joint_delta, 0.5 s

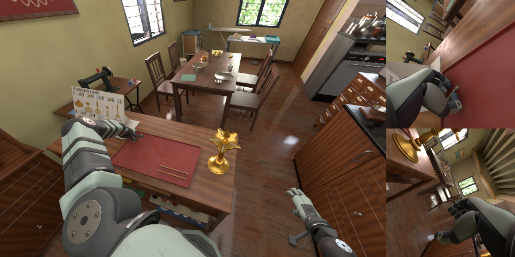R joints 114 55 12 128 -33 38 -107, 466 -218 950, 43 -1 -90, 78 50 37, 52, tips 13 7 104, 18 71 105, 4 71 105, -11 72 102. L joints 108 75 14 67 15 8 -42, 380 693 852, -8 8 -99, -70 -71 0, 8, tips 14 -25 90, 15 -54 91, 6 -36 62, -8 -34 56. Torso joints 812. Base. Head 33 46. Camera 120 43 1547, 58 37 -72, 54 -84 0

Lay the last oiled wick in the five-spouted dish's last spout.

R501499501500502501502499t500500500i500500499r500500500 L492497501498498498504492t500495500i500507501m500500500r500500500 B500500500
